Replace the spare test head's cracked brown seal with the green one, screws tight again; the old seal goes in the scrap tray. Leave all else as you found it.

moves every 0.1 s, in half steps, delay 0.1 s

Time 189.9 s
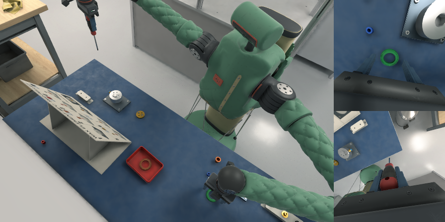C556 R418660473500600500435500576032e464661576 L564723294500600500577500436074e688678272

L503510499
hold
hold
L503498499500500500460
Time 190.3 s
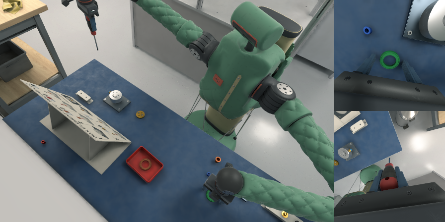C556 R418660473500600500435500576032e464661576 L564726294500600500577500436074e688679272

L503498499500500500460
L502498501500500500460
L502498501499500502460
L502498501499500502460
L504498500500500500490
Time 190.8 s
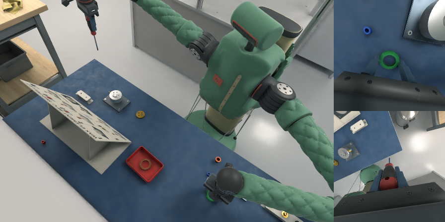C556 R418660473500600500435500576032e464661576 L564726295500600500577500436053e688679272

L504498500502500501490
L503498499502500501490
hold
hold
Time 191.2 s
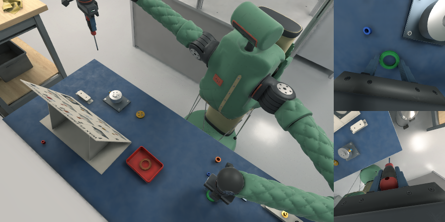C556 R418660473500600500435500576032e464661576 L564726295500600500577500436053e688679272

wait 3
L503492499
L502484501
L501470503
L497458505
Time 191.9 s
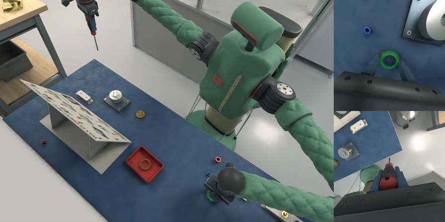C556 R418660473500600500435500576032e464661576 L564724294500600500577500436053e688679272

L486450517
L471446532
L451450551e426466485
L437458566
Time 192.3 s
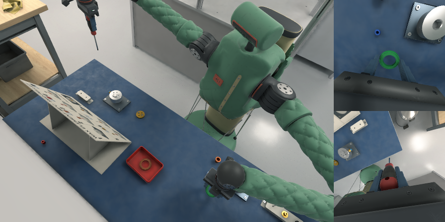C556 R418660473500600500435500576032e464661576 L560715298500600500577500436053e683675271

L426466576
L421472582
L419474585e375466495
L419474585
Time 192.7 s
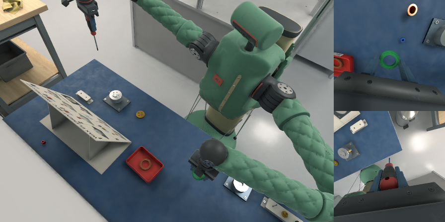C556 R418660473500600500435500576032e464661576 L544707314500600500577500436053e661668268

L418474587
L418478587
L419480585e372472521
L418480587e370470529
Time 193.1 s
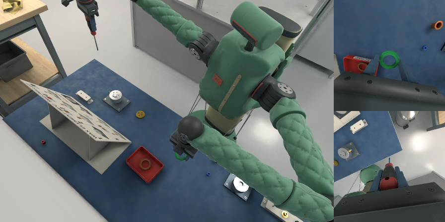C556 R418660473500600500435500576032e464661576 L527702332500600500577500436053e635662269

L416480586e372478532
L419484585e376482539
L419486585e376482546
L418486587e378484552
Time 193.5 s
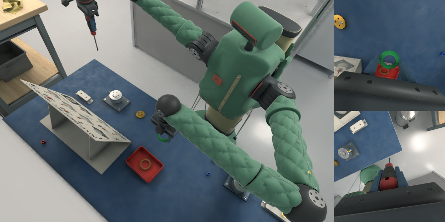C556 R418660473500600500435500576032e464661576 L508699351501600500577500436053e609655276

L419488585e382488556
L416488586e384490562
L416490586e388492566
L419492585
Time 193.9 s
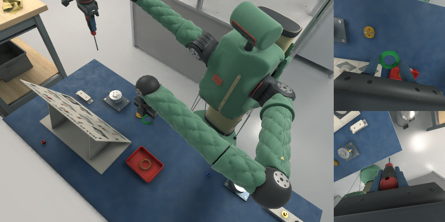C556 R418660473500600500435500576032e464661576 L489697370501600500577500436053e585651288

L419494585
L416496586
L417496584e403498586
L419498585
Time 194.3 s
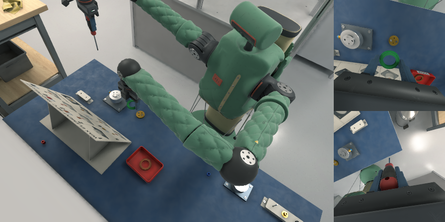C556 R418660473500600500435500576032e464661575 L471696388501600500577500436053e564649303

L423502581
L431508572
L448516553
L465522535
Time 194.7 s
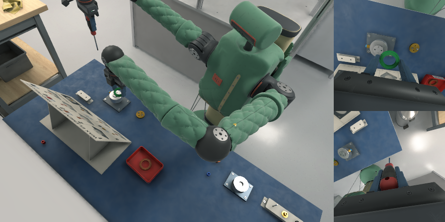C556 R418660473500600500435500576032e464661575 L454697405501600500577500436053e548649320

L484526516
L497524505
L502520501
L502514501
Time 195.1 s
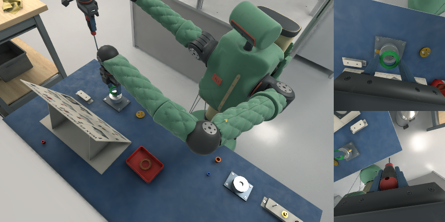C556 R418660472500600500435500576032e464660575 L449703411500600500577500436053e543652325

hold
hold
hold
hold
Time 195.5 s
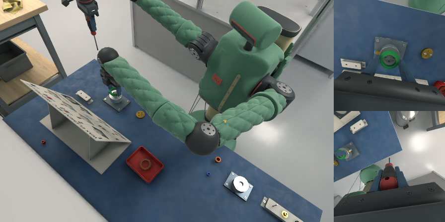C556 R418660473500600500435500576032e464660575 L448705411500600500577500436053e542653325

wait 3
L503500499
L503502499
L503504499
L503506499
